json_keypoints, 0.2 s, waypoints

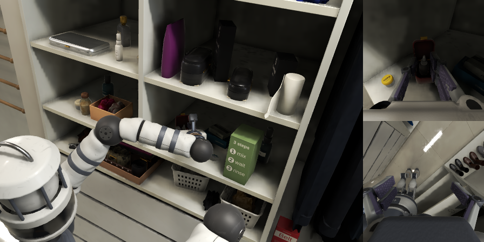R 345 -220 1154, 0 0 -100, 0 -100 0, 120. L 462 332 1198, 10 94 -32, 99 -10 0, 30. Camera 151 -506 1786, 28 80 -53, 95 -29 8
{"right": {"points": [345.0, -219.9, 1273.7, 344.9, -150.1, 1153.6, 344.9, -290.0, 1153.7]}, "left": {"points": [450.3, 219.2, 1236.1, 486.7, 329.7, 1197.8, 437.3, 334.7, 1197.5]}}

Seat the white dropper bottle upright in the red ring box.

{"right": {"points": [344.2, -220.4, 1274.6, 344.4, -150.3, 1154.7, 344.4, -290.3, 1154.6]}, "left": {"points": [448.1, 202.8, 1249.1, 486.2, 313.1, 1210.8, 433.8, 318.5, 1210.5]}}
